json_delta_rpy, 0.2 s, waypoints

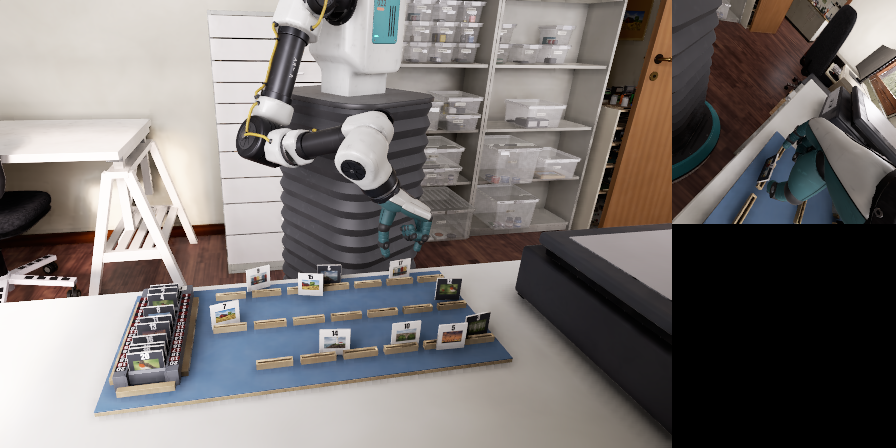R 365 -232 81, 0 0 -100, 31 95 0, 35, tips 15 12 124, 15 81 125, 7 43 74, -10 41 66, -21 39 60. Base. Camera 857 -844 460, -69 61 -39, 66 75 2

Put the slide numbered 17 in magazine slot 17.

{"arm": {"position": {"x": 1.5, "y": 0.3, "z": -2.3}, "rotation": {"roll": 0.0, "pitch": 0.0, "yaw": -0.2}, "thumb": {"thumb_x": 0.1, "thumb_y": -0.8, "thumb_z": 0.0}, "index": {"index_x": 0.0, "index_y": 0.2, "index_z": 0.0}, "middle": {"middle_x": 0.0, "middle_y": -0.1, "middle_z": -0.4}, "ring": {"ring_x": 0.0, "ring_y": 0.0, "ring_z": -0.6}, "little": {"little_x": 0.2, "little_y": 0.0, "little_z": 0.0}}, "base": {"forward": 0.0, "left": 0.1, "turn_left": 0.0}}
